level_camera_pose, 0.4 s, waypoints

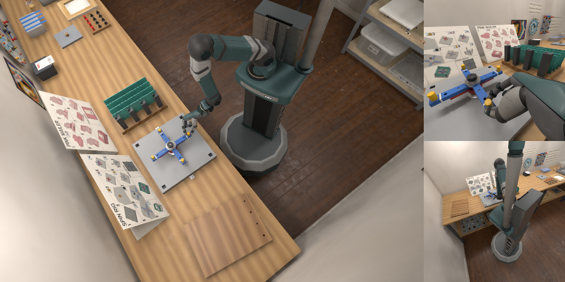R -219 1210 615, -17 73 -66, -95 4 30, 2, tips 16 34 124, 25 57 125, 7 45 63. Base. Camera 2100, -7 90 42, 100 8 0
R445803404483573434405504530002t500500500i500500500m500500500 B500500500

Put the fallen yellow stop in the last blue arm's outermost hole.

R445803404483573434405504530000t504521492i495481491m500500501
